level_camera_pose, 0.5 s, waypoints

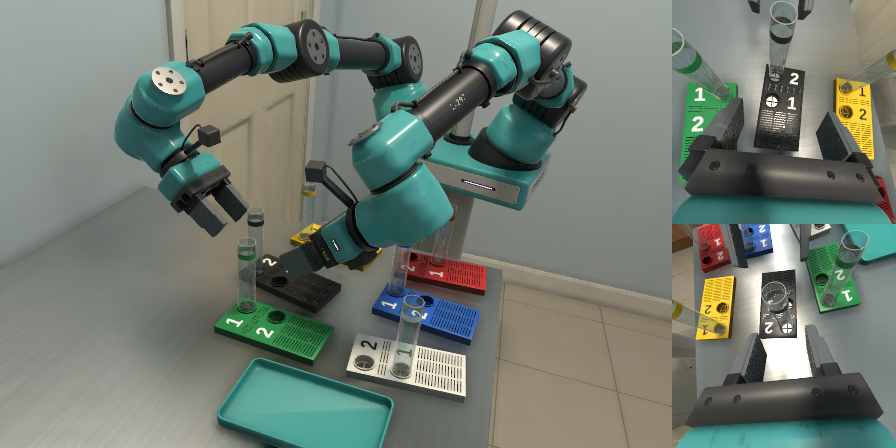R -140 387 717, 72 61 -34, -42 0 -91, 50. L -3 402 660, -65 64 40, 53 0 85, 91. Camera 484, 4 47 88, 100 -8 0
R465597429572561466458500409050 L499600415435564540553500585091

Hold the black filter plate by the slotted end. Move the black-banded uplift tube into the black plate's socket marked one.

R476607424572561466457500410050 L499614416435564540552500586091
